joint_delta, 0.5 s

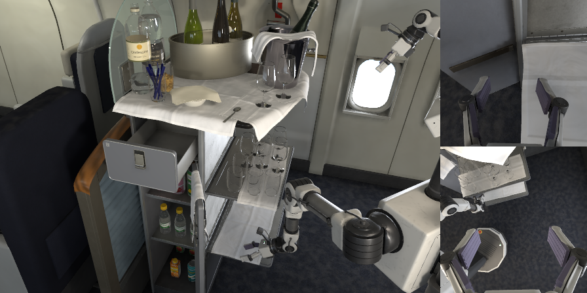R joints 170 10 71 12 -78 144, 551 -263 1276, 37 35 -86, 55 -83 -10, 96. L joints 76 -13 75 64 62 168, 575 287 490, 55 66 -51, 71 -69 -13, 68. Torso joints 519. Camera -370 947 1804, 73 -41 -55, -47 -88 2

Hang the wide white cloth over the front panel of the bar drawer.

R500500501500501500500 L483494430498460511500
